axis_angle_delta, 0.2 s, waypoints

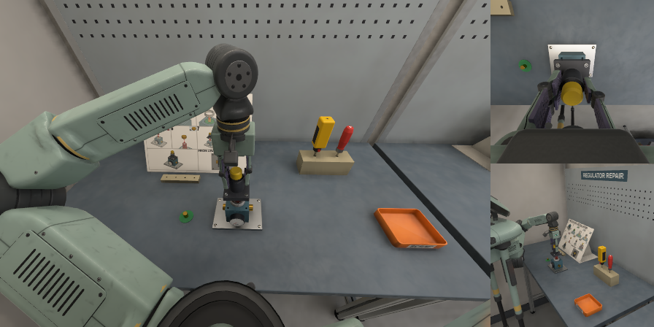R 519 -98 170, 0 0 -100, -35 -94 0, 37. Base. Camera 235 -27 484, 70 -24 -67, -32 -95 0

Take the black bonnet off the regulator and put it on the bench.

position: -0.3 1.2 2.4; rotation: -0.70 -0.71 0.12 0.1; gripper: 2.4
base: 0.0 0.0 0.0
